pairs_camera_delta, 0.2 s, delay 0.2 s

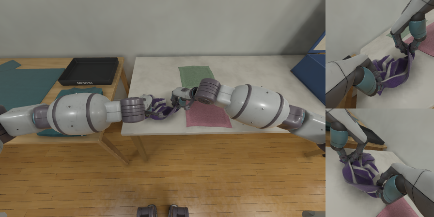R 89 -16 706, -3 55 83, -55 -70 45, 0, tips 23 53 151, 34 68 153, 6 67 153. L -81 26 677, 1 54 84, -2 84 -54, 0, tips 19 -50 152, 25 -71 154, 5 -68 153. Base. Head 0 54. Camera 624, 0 -58 -81

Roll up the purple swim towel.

R: position x=-3 y=-32 z=-35 rotation rx=+0.8 ry=+3.3 rz=+4.8 thumb thumb_x=+3 thumb_y=+29 thumb_z=-14 index index_x=-5 index_y=-20 index_z=-9 middle middle_x=+0 middle_y=-9 middle_z=-4 | L: position x=-8 y=-41 z=-30 rotation rx=+0.8 ry=+1.2 rz=+1.6 thumb thumb_x=+6 thumb_y=-31 thumb_z=-15 index index_x=+4 index_y=+25 index_z=-10 middle middle_x=+1 middle_y=+9 middle_z=-4 | base forward=+0 left=+0 turn_left=+0.0 | head pan=+0.0 tilt=+0.1
